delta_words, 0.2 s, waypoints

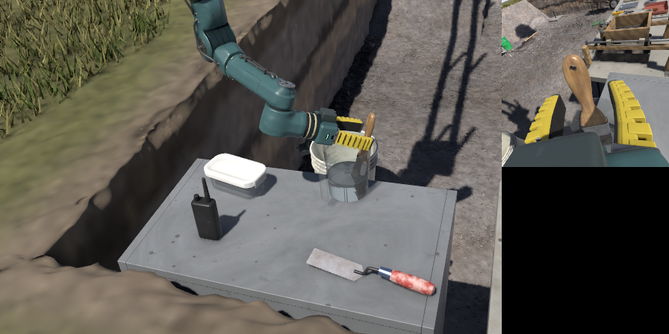R 184 770 1184, 92 38 13, 14 1 -99, 63. Base. Camera 938, -7 57 82, 99 13 0

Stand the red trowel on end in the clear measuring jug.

R left 5 up 4 near 2 close 1
